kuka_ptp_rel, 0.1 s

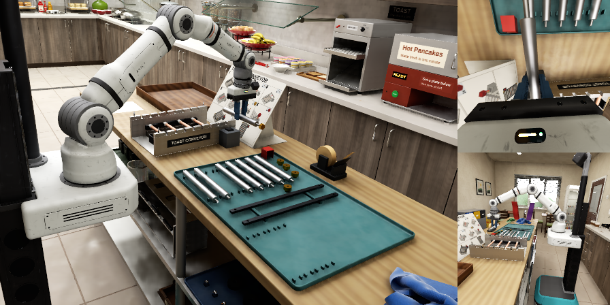R joints -17 47 72 0 62 103, 692 196 150, 0 0 -100, -100 -8 0, 22. Torso joints 582. Base. Camera -152 -1054 635, 50 77 -39, 85 -52 6

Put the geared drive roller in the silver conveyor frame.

PTP_REL {A1 -1.95, A2 1.20, A3 -2.17, A4 0.01, A5 0.98, A6 1.94}
GRIP(0.2)
